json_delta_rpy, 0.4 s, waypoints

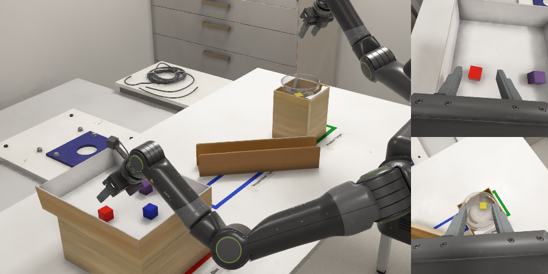R 712 -542 422, 49 -24 -84, -44 -90 0, 43. L 754 415 249, 68 0 -73, 0 -100 0, 59. Camera -249 1275 1111, 55 -69 -48, -79 -61 -2

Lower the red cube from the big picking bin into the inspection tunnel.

{"right": {"position": {"x": -0.3, "y": -0.3, "z": 0.6}}, "left": {"position": {"x": 19.2, "y": 5.8, "z": -68.9}, "rotation": {"roll": -0.1, "pitch": 15.0, "yaw": -6.9}}}
